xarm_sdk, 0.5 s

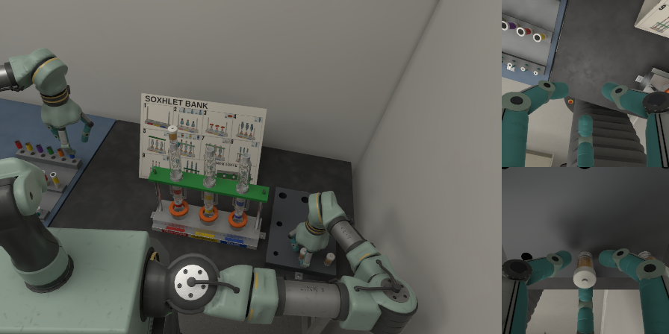R 290 -521 61, 0 0 -100, -64 -77 0, 37, tips 0 -26 147, 23 13 147, -23 13 147. L 497 158 269, 0 0 -100, 64 -77 0, 44, tips 0 30 147, 26 -15 147, -26 -15 147. Base. Camera -226 -254 1008, 67 -9 -74, -2 -99 10
right.set_servo_cartesian([289.5, -520.8, 60.6, -179.8, 0.0, -40.1])
right.set_gripper_position(221)
right.move_thumb(0.0, -26.5, 147.0)
right.move_index(23.2, 12.9, 146.8)
right.move_middle(-22.6, 13.4, 147.0)
left.set_servo_cartesian([496.7, 157.9, 269.4, 179.8, 0.1, 39.8])
left.set_gripper_position(261)
left.move_thumb(0.0, 29.9, 146.6)
left.move_index(26.1, -14.7, 146.6)
left.move_middle(-25.7, -14.7, 146.6)
base.move(0.0, 0.0, 0.0)

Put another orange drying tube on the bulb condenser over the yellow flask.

right.set_servo_cartesian([289.1, -520.7, 60.5, -179.8, 0.0, -40.1])
right.set_gripper_position(122)
right.move_thumb(0.0, -16.6, 147.0)
right.move_index(15.6, 8.7, 146.9)
right.move_middle(-15.0, 8.6, 147.1)
left.set_servo_cartesian([496.5, 158.0, 269.4, 179.8, 0.1, 39.8])
left.set_gripper_position(265)
left.move_thumb(0.0, 30.0, 146.6)
left.move_index(25.9, -14.8, 146.7)
left.move_middle(-25.9, -15.0, 146.8)
base.move(-0.1, 0.1, 0.0)
